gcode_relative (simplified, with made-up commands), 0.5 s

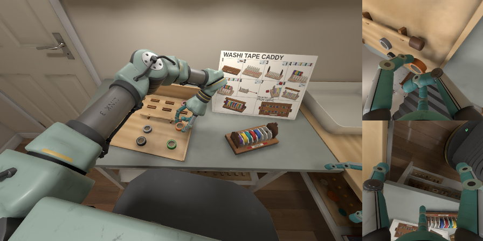R 303 -470 102, 0 0 -100, 0 100 0, 142, tips 0 -82 147, 71 41 147, -71 41 147. L 492 85 46, -37 45 -81, 52 -63 -58, 43, tips 0 -28 102, 26 -15 148, -28 -13 148. Base. Head 12 50. Camera 101 13 548, 63 13 -76, 20 -98 0

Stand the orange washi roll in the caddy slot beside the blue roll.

T2 G91 G1 X47.8 Y-94.5 Z20.5 A-15.9 B-11.3 C-1.4 S28.3
T2 M100 (thumb) 0.0 -0.1 1.2
